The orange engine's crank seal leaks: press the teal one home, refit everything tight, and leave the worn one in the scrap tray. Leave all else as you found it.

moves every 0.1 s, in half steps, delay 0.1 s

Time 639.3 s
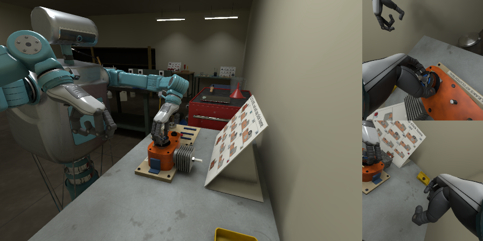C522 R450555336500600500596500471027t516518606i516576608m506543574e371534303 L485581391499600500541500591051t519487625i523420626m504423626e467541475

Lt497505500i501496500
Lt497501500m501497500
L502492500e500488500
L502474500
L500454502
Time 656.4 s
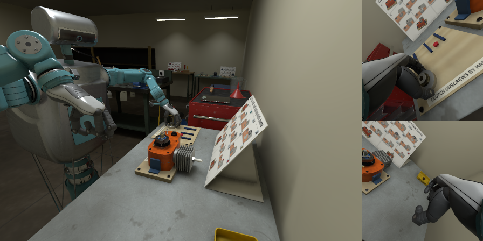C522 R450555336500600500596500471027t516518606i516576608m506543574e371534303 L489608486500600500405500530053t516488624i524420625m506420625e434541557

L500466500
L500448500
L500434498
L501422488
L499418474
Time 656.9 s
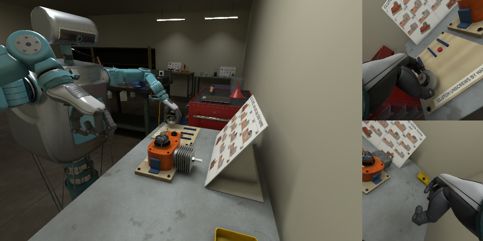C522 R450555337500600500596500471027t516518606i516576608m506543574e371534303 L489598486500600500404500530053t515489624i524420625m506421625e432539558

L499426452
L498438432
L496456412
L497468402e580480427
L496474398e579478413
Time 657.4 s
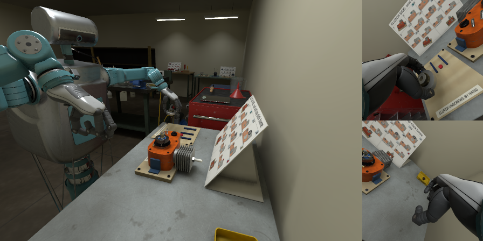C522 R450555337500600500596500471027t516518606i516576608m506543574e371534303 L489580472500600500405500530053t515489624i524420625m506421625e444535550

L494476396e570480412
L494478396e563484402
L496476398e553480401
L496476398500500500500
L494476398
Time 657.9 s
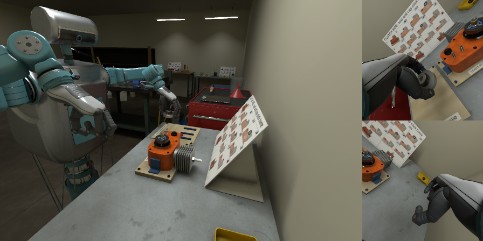C522 R450555336500600500596500471027t516518606i516576608m506543574e371534303 L487574444500600500404500530053t515489624i524420625m506421625e462530525

L494478398
L494476398
L494476396e510480396
L494476398e500476397
L496476398e495484400
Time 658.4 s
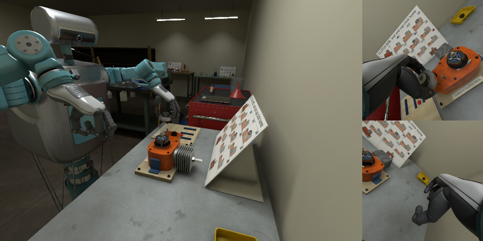C522 R450555337500600500596500471027t516518606i516576608m506543574e371534303 L486568416499600500404499529053t515489624i524420625m506421625e469525497

L495478402e487484405
L497496416
L499510436
L498526464
L501528488
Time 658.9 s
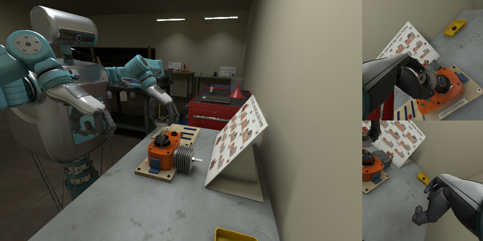C522 R449555336500600500596500471027t516518606i516576608m506543574e371533303 L485565393500600501404499529053t515489624i524420625m506421625e466523473

L502520498
L500510500
hold
hold
hold
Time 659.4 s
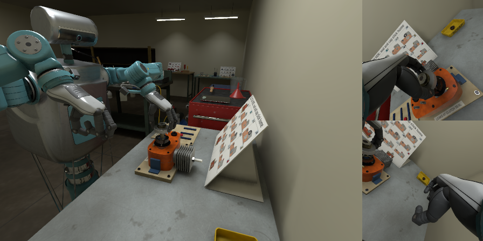C522 R450555336500600500596500471027t516518606i516576608m506543574e371533303 L485570391500600500404500530053t515489624i524420625m506421625e466525472

L500510500
L500522500
L500528500
L500526500t499483498i500508499
L500518500
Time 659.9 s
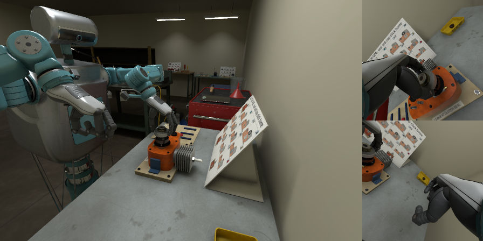C522 R450555336500600500596500471027t516518606i516576608m506543574e371533303 L485574391500600500404500530053t515489624i524420625m506421625e466527472

L500512500
L500510500
L500508500
L500504500
hold
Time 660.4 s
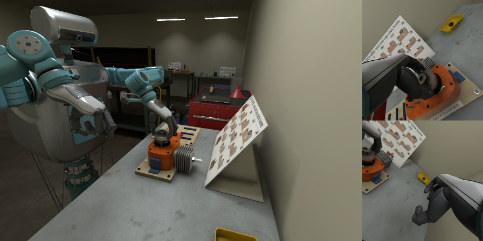C522 R450555336500600500596500471027t516518606i516576608m506543574e371533303 L485578391500600500404500530053t514489624i524421625m506421625e466530472

hold
L500504500t501485499m500508499
L500506500t501487499i499506500m500507499
L500508500t501489499i499505500m500506499
L500508500t501490499
L500508500m500505499
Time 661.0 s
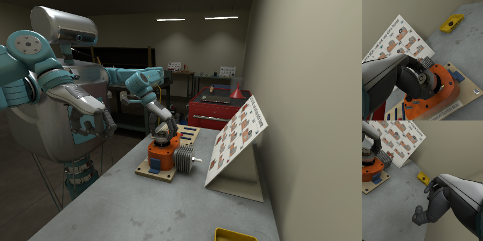C522 R450555336500600500596500471027t516518606i516576608m506543574e371533303 L485579391500600500404500530054t514489624i524420625m506420625e466530472

L500508500t501493500i500503500m500504500
Lt500497500i500501500m500501500
L500502500t500501500i500499500m500499500
Li500499500m500499500
Lt500502500i500498500m500498500
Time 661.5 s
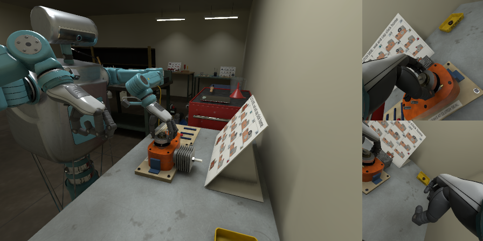C522 R450555336500600500596500471027t516518606i516576608m506543574e371533303 L485581391500600500404500530056t515490624i524420626m506420626e466531472

Lt500502500i500497500m500497500
Lt500505500i500493500m500493500
Lt500506500i500492500m500492500
Lt500504500
hold
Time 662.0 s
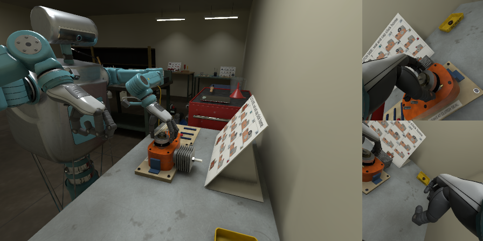C522 R450555336500600500596500471027t516518606i516576608m506543574e371533303 L485581391500600500404500530070t515496624i524412626m506412626e466531472

hold
hold
L500484500t501501500i499499500m500499500
L500466502t501502500i499497500m500497500e498474500
L500452502
L500446500t500502500
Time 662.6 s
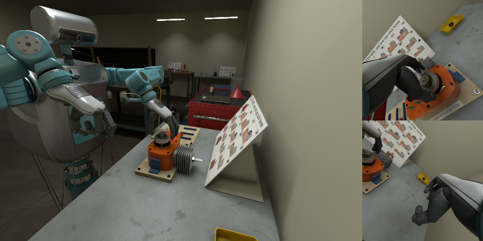C522 R450555336500600500596500471027t516518606i516576608m506543574e371533303 L485576391500600500404500530075t515498624i524408626m506408626e466529472

L500450500i500499500
L498460500
L498476500
hold
hold
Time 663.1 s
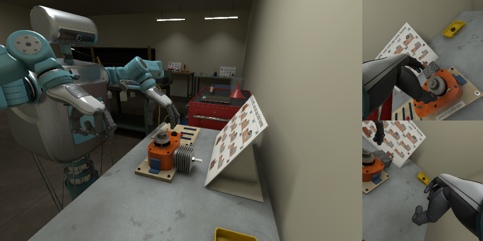C522 R449555336500600500596500471027t516518606i516576608m506543574e371533303 L484566391500600500404500530077t515499624i523407626m506407626e466523472

hold
Lt500501500i500499500
Lt500503500i498496500m499513497
Lt500508500i495491499m499536482
Lt500510499i493490498m500544463
Lt500509499i494492498m501535458
Lm501515470
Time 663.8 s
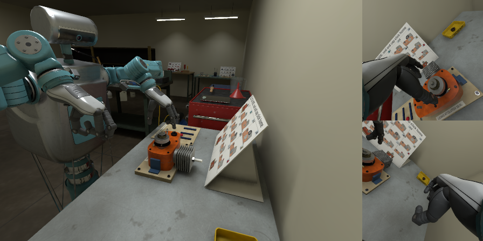C522 R450555336500600500596500471027t516518606i516576608m506543574e371533303 L485566391500600500404500530072t515507624i519399625m505441608e465523472

Lt500503499
Lm500502493
Lm500500495
L502500502t500493502i499509502
L506498517t500487502i500515502
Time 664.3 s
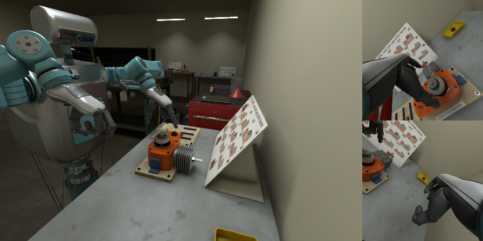C522 R450555336500600500596500471027t516518606i516576608m506543574e371533303 L485566391500600500404500530072t515512623i516394624m506457576e465523472

L510496537t500485500i500517497
L519502560t500488497i500512493
L525510576t500491492i500511485e515506575
L528514589t500489485i500510486e510504591
L529514597t501490486i501509490
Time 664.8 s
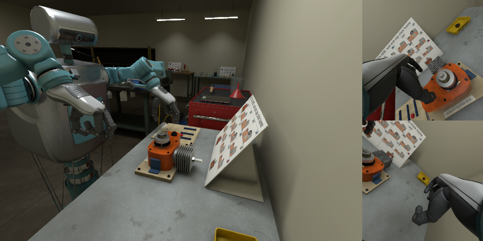C522 R449555336500600500596500471027t516518606i516576608m506543574e371534303 L488567403500600500404500530043t515494622i515417618m506456574e468524484

L530514601t500492490i500503496
L530516601t500495495i500502499
L531516599i500502500
L531516599t501496499i501504500e479514595
L529518599t500498499i500502499e472510592
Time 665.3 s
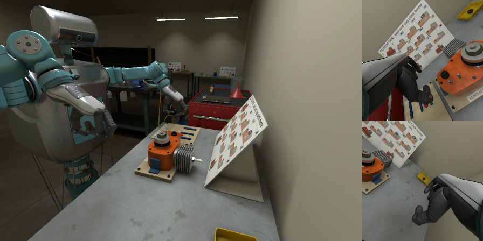C522 R450555336500600500596500471027t516518606i516576608m506543574e371533303 L496571429500600500405500530027t516482607i516425608m506456574e467528510

L529524597t500497500i500503499m500500497e467514586
L526540586t500497500i500503500m501500500e468522572
L522558568t501497500
L513572543t501500500i500500501m500500501
L507580523t500499499i500503499m500500499
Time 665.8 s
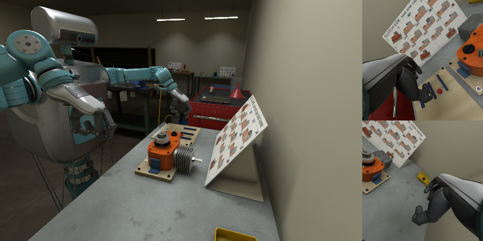C522 R449554337500600500596500471027t516518606i516576608m506543574e371534303 L504580453500600500405500530020t516478606i517430608m507456574e459533531

L503580510t500499500i500500499m499500500
L502572504t500499500i500502499
L500554500i500499501m500500501
L498536498e502510496
L500520498
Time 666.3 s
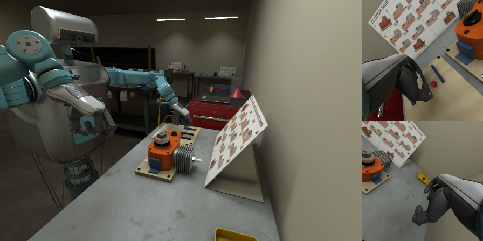C522 R450555336500600500596500471027t516518606i516576608m506543574e371534303 L505599456500600500405500530018t517477606i517431607m506456574e458542533

L502508500
L500504502
hold
L500500500
hold
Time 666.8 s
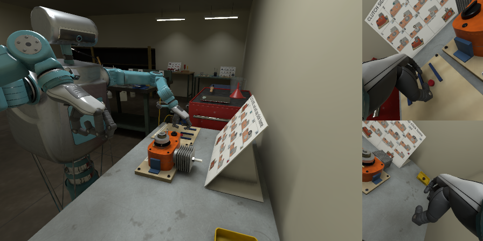C522 R450555336500600500596500471027t516518606i516576608m506543574e371534303 L505602456500600500404500530019t517477606i517430608m506456574e458543533

L500502500
L500516502
L498532504
L498540504
L500538502
L500534500
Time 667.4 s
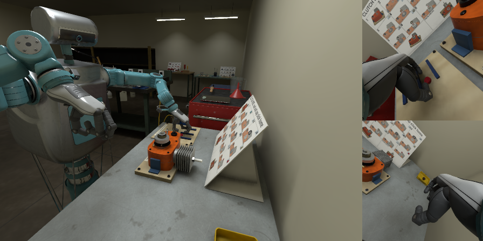C522 R450555337500600500596500471027t516518606i516576608m506543574e371534303 L505608457500600500404500529019t517477606i517430608m506456574e458545533

L500526500
L498514500
L498504500
hold
Lt500498500i500503500
Lt501495500i501505500
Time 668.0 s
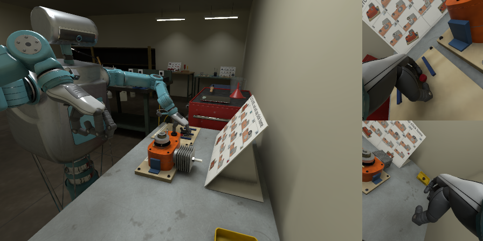C522 R449555336500600500596500471027t516518606i516576608m506543574e371534303 L504613457500600500404500530019t517477606i517430608m506456574e458548532

hold
Li501505500
Lt500498500i500505500
Lt500498500i500505500
Lt500498500i500505500
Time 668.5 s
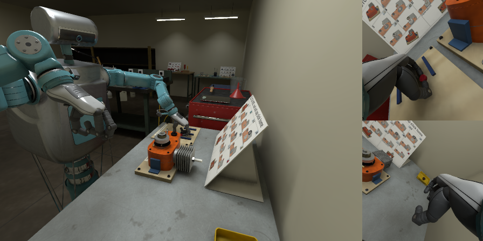C522 R450555336500600500596500471027t516518606i516576608m506543574e371534303 L504613457500600500404500530010t517471606i518438608m506456574e458548532

Lt500501500i500501500
Lt500499499i500502499m500500499
Lt500497498i501503498m500500497
Lt500496498i501504498
Lt501495499i501505498m500500497
Lm500500497
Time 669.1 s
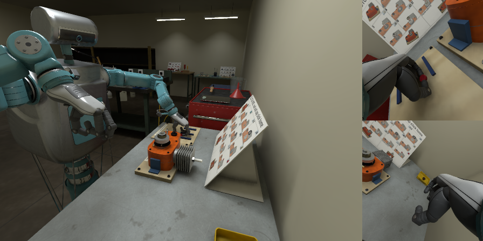C522 R449555336500600500596500471027t516518606i516576608m506543574e371534303 L504613457500600500404500530007t518470606i518439608m506456572e458548532

Li501506498m500500497
Lt500497498m500500497
L500498500m500500497
L502486500
L502468500m500500497
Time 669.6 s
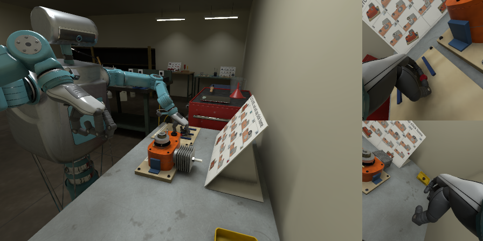C522 R450555336500600500596500471027t516518606i516576608m506543574e371534303 L504612457500600500404500530007t518469606i518439609m506456567e458548532

L500446500e501470506
L500428500m500500497
L500418496
L497414488
L491416471t499498499m500499499
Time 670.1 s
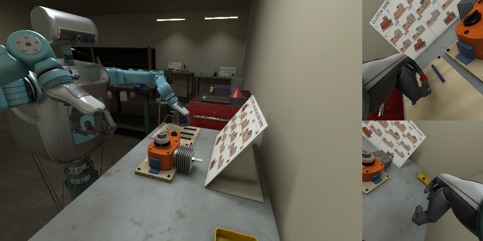C522 R450555337500600500596500471027t516518606i516576608m506543574e371534303 L504595456500600500404500529006t518469606i518439609m507456563e458541534

L484424449e524464459
L480440426e531466440
L474456410e535474422
L471466403e534480410
L470470399e529484404
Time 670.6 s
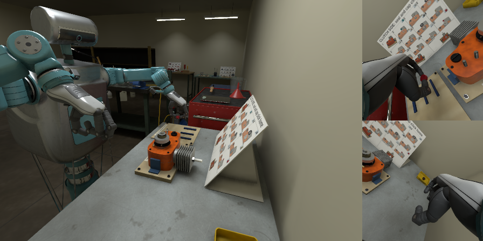C522 R450555336500600500596500471027t516518606i516576608m506543574e371534303 L499579439500600500404500530007t518469607i518439609m506455563e464533521

L470472399e521482405
L470472399e515480402
L468472399e507478401
L468474399
L471474403
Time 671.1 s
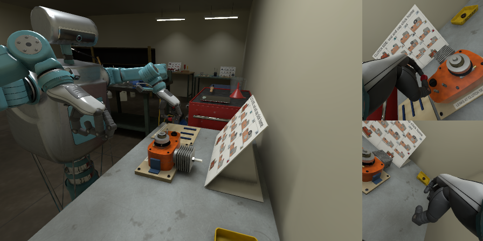C522 R450555336500600500596500471027t516518606i516576608m506543574e371534303 L491571412500600500404500529007t518469607i518439609m506455563e469527495

L474480410
L480498426
L484520447
L491532473
L497532490
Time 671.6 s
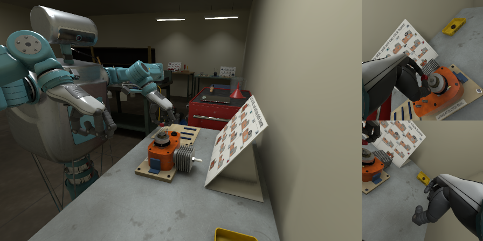C522 R449555336500600500596500471027t516518606i516576608m506543574e371533303 L485571392500600500404500529007t518469607i518439608m506455563e466526474

L500522498e502506500
L500510500e500496502
Le500498502
hold
hold
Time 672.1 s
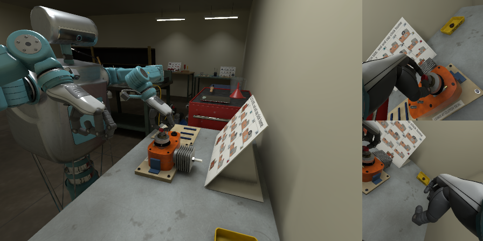C522 R449555337500600500596500471027t516518606i516576608m506543574e371533303 L485574392500600500404500530007t518469607i518439608m506455563e466528473

hold
L500500500507500495500
L500498500515500490500
L500498498519500486500
L500498500521500486500
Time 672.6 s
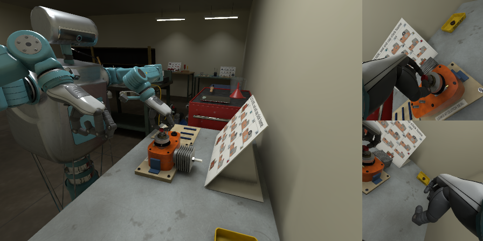C522 R449555336500600500596500471027t516518606i516576608m506543574e371534303 L485574392505600507405502530007t518469607i518439608m506455563e466527470

L500498500521500486500
L500498500517500488500
L500500500509500493500
L500502500506500497500
hold
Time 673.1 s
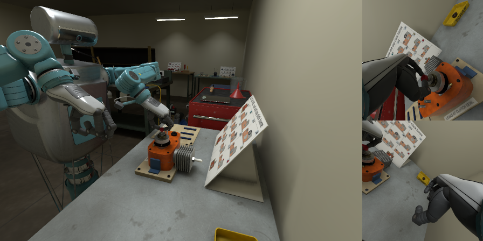C522 R449555336500600500596500471027t516518606i516576608m506543574e371534303 L485574392514597521405508530007t518469607i518439608m506455563e463524463

hold
hold
L500502500
L500506498
L500508498
L500508500
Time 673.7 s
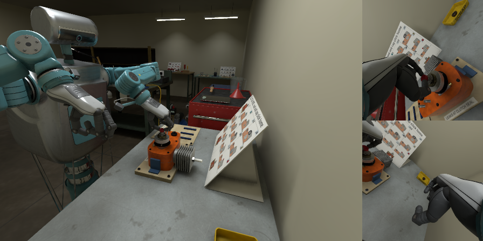C522 R450555337500600500596500471027t516518606i516576608m506543574e371534303 L485575392514597521405507530007t518469607i518439608m506455563e462525463

L500508500
L500506500t500498499i501505497
L500504500t500499499i500502499
Lt500501500i500499500
Lt500502500
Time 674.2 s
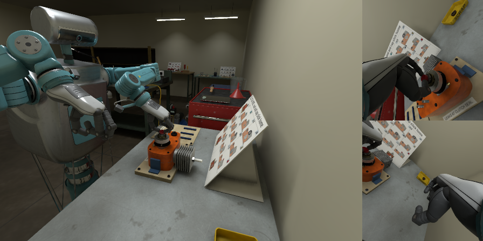C522 R450555336500600500596500471027t516518606i516576608m506543574e371534303 L485576392514597521405507530007t518469607i518439608m506455563e462526463

Lt500503500i500498500
Lt500503500i500498500
Lt499506500i499493499m500500502
Lt499503500i499495500m500501506
Lm500502507
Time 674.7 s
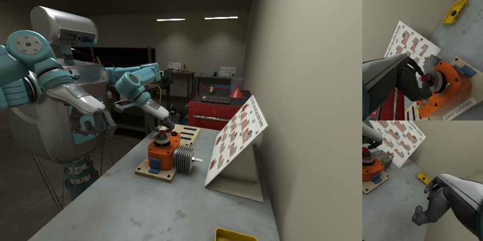C522 R450555336500600500596500471027t516518606i516576608m506543574e371534303 L485576392514597521405507530015t517475607i518434608m506455564e462526463

Li500499500m500501507
Lm500500506
hold
hold
L500498500493500505500m500500501
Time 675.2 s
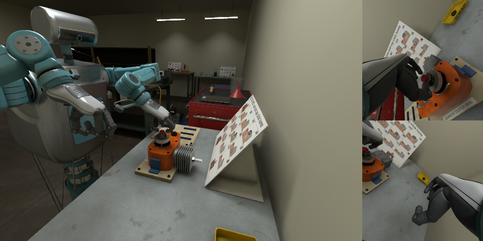C522 R450555336500600500596500471027t516518606i516576608m506543574e371534303 L485576392514597521405507530016t517475607i518432608m506456573e462526463

L500496500485500510500
L500494502479500512500
L500492502478500515500e514504535
L500492500479500514500e512504533
L500494500483500512500t501497500i500503500e509506527
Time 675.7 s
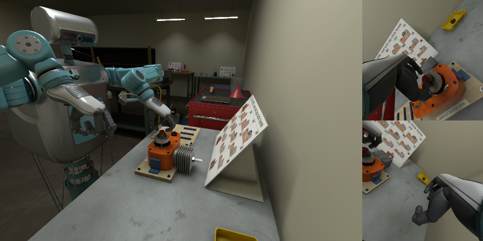C522 R450555337500600500596500471027t516518606i516576608m506543574e371534303 L485575392505600506404503529016t517475607i518432608m506457574e465527469

L500496500489500507500t501491500i501509500
Li500505500
Lt500498499i500502499m500500499
Lt500503500i500502500m500500501
Lt500499500i501505500
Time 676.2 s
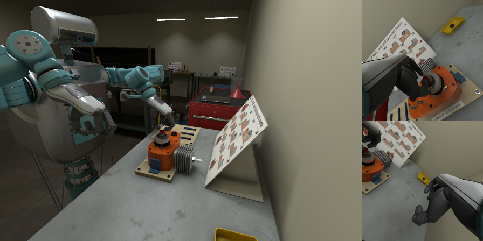C522 R450555336500600500596500471027t516518606i516576608m506543574e371534303 L485574391500600500404500529006t518468606i518437608m506457574e466528473

Lt500498500m500500501
L500502500t500496500i500504500
Lt500496500i500502500
L500504500
L500506500t500497500
